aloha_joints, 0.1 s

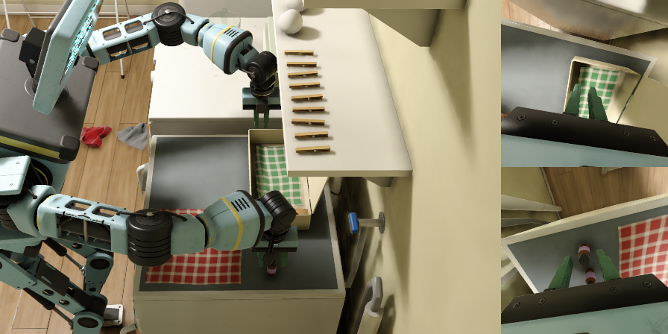R joints 122 26 -114 59 -73 76 -60, 642 -246 60, -1 0 -100, -100 1 1, 45. L joints 126 25 -107 66 -76 83 -52, 628 203 128, 1 0 -100, 100 -1 1, 15. Torso joints 426. Base. Camera 539 -1135 1359, 3 68 -73, 100 -3 2
[2.200, 0.443, -1.865, 1.148, -1.328, 1.450, -0.914, 0.14, 2.124, 0.448, -1.988, 1.031, -1.275, 1.326, -1.043, 0.41, 0.426, 0.000, 0.000, 0.000]

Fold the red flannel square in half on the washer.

[2.200, 0.443, -1.865, 1.148, -1.328, 1.450, -0.914, 0.14, 2.128, 0.448, -1.987, 1.032, -1.274, 1.330, -1.042, 0.41, 0.426, 0.000, 0.000, 0.000]
